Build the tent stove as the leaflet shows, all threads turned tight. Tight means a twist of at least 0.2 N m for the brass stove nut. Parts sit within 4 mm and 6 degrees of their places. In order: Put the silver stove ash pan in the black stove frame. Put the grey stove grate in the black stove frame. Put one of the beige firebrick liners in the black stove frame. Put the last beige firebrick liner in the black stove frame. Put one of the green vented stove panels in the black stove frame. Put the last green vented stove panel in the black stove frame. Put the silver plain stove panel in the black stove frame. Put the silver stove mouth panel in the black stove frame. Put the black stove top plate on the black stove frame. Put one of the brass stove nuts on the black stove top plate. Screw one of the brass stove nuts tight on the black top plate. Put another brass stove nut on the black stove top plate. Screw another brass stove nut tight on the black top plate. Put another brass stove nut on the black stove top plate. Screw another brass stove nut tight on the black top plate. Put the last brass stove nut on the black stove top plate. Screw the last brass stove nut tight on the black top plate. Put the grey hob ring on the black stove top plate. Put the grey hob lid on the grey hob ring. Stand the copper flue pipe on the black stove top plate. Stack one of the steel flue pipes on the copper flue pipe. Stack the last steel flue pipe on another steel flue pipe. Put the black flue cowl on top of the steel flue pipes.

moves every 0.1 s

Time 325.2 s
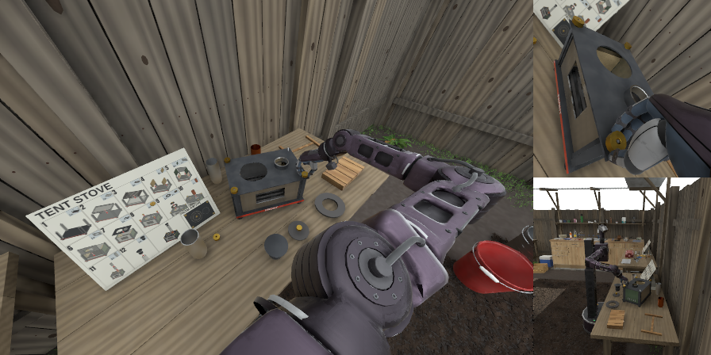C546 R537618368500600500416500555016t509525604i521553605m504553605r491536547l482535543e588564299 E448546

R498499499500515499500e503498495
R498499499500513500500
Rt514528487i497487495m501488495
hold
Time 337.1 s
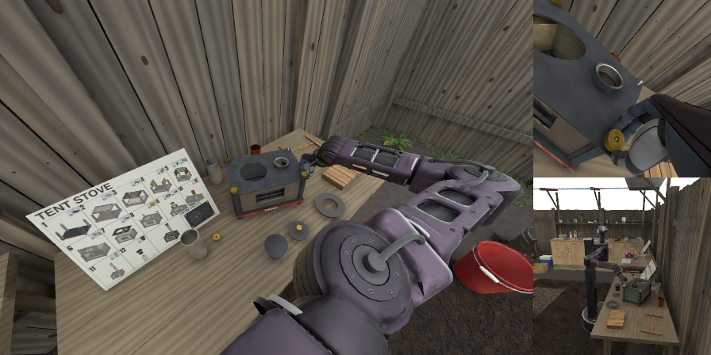C546 R537618367500600500470501595018t507525603i520558606m504554605r491536547l482535543e589561296 E448546

Rt504490501i500509500m500510500r500498502l500500501
Rt505490501i500505500m501510499r500499503l500499504
Rt503494501i500501500r500498506
Rm501502500l500499502
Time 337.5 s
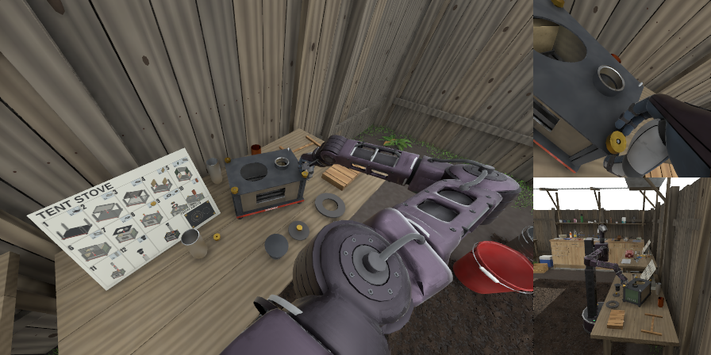C546 R537618367500600499470501595036t512515604i520564606m505564605r492535551l482534546e589561297 E448546

Rm500499500r500500503l500500501
Rt501501500r500500502l500500501
Rm500499500r500500502
Rl501500501
Rl501500501
Rl500500501
Rl500500501
Rl500500501
hold
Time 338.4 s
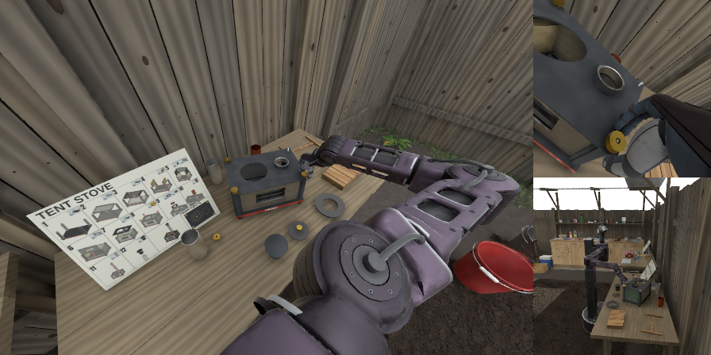C546 R537618367500600499470501595034t513516604i520563606m505563605r492534555l482533549e589561297 E448546

R499500499500495500500t500499500i500501499
R499500500500486500500e501497499
R499500500500477500500i500501500
R499500500500473500500
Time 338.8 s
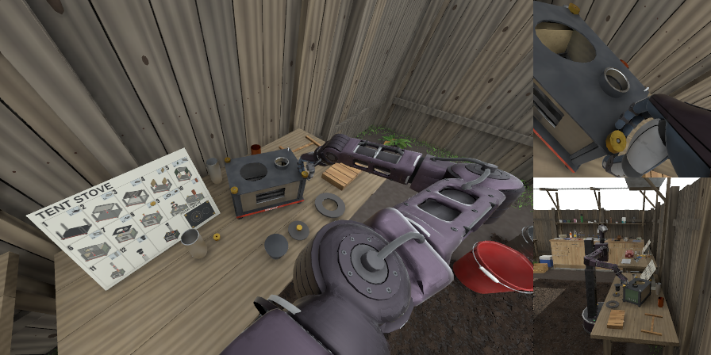C546 R537617367501600499455501589036t513515604i520564605m505563605r492534555l482533549e590559297 E448546

R499500499500472500500e498497504
R499500500500471500500
R499500500500471501500
R499500500500471501500
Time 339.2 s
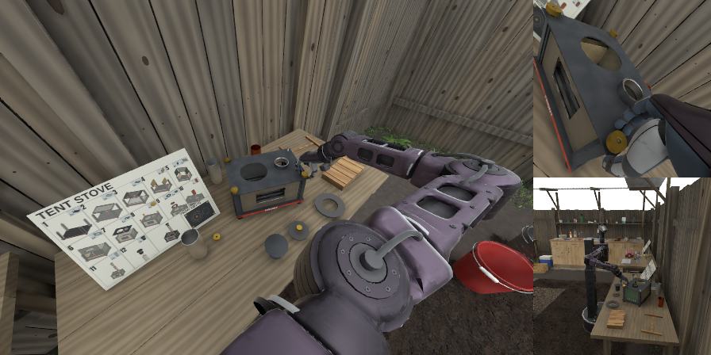C546 R537618368500600499425501566036t513515604i520564606m505563605r492534555l482533549e589559299 E448546

R498499499500471501500
R498499499501471500500
R498500500501472500500e490510514
R498500500501474500500
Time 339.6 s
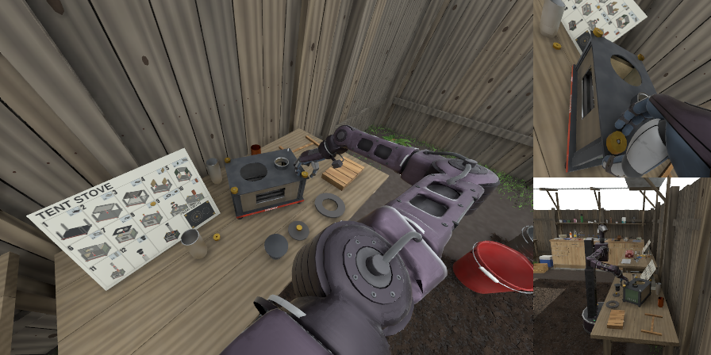C546 R537618368500600500406500533036t513515604i520564606m505563605r492534555l482533549e586562303 E448546

R499500500500481500500
R499500499500490500500
hold
R499499499
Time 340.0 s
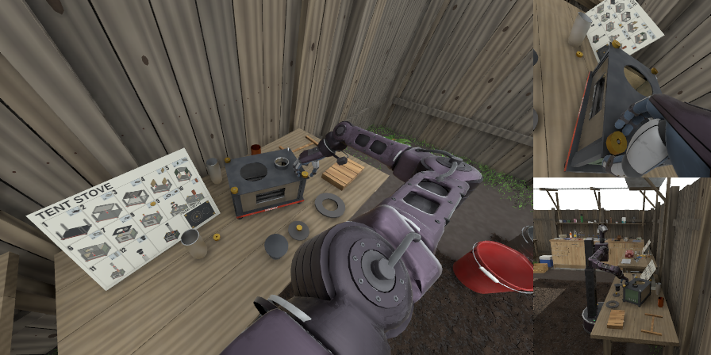C546 R537618367499600500401499517036t513515604i520564606m505563605r492534555l482533549e584563305 E448546

hold
Rt500506500i500493500m500495500l501499501
Rt500512500i500487500m500489500
Rm500489500
Rt500505499i500497499m500498499
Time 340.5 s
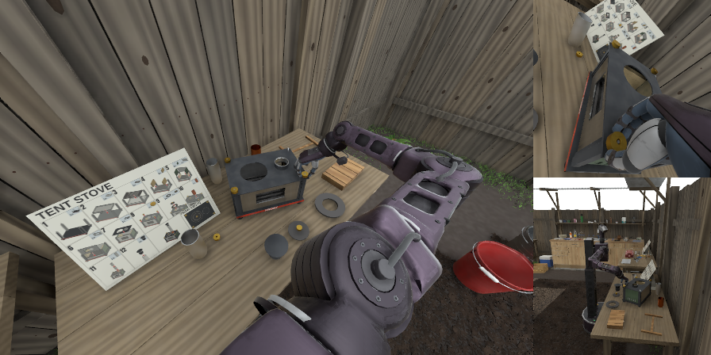C546 R537618368499600500401499517020t513523605i520555606m505555605r492534555l482533550e584563306 E448546

Rt502520493i499491496m500492496r500500498l500500498
Rt504535483i497483493m499485492
Rt506539477i497480491m499481490r500500497
Rt505538478l501500498
